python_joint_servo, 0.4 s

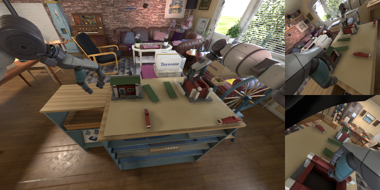R joints 106 52 -75 55 118 -90 -86, 808 -470 993, -1 0 -100, 1 100 0, 15, tips 22 40 153, 30 74 155, 6 75 155. L joints 114 66 -73 127 84 -68 23, 601 176 1133, 0 0 -100, -76 65 0, 31, tips 21 -32 153, 30 -83 155, 6 -83 155. Torso joints 451. Base. Head -6 42. Camera 213 -9 1415, 74 -8 -67, -11 -99 0
right.servo_j([1.848, 0.906, -1.315, 0.960, 2.061, -1.573, -1.508])
right.gripper.move(0.015)
right.move_thumb(0.022, 0.040, 0.153)
right.move_index(0.030, 0.074, 0.155)
right.move_middle(0.006, 0.075, 0.155)
left.servo_j([1.988, 1.144, -1.278, 2.225, 1.470, -1.187, 0.410])
left.gripper.move(0.031)
left.move_thumb(0.021, -0.032, 0.153)
left.move_index(0.030, -0.083, 0.155)
left.move_middle(0.006, -0.083, 0.155)
torso.move(0.451)
base.move(0.000, 0.000, 0.000)
head.move(-0.106, 0.735)

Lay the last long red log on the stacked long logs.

right.servo_j([1.843, 0.902, -1.317, 0.956, 2.052, -1.568, -1.513])
right.gripper.move(0.000)
right.move_thumb(0.023, 0.057, 0.148)
right.move_index(0.030, 0.063, 0.151)
right.move_middle(0.006, 0.069, 0.152)
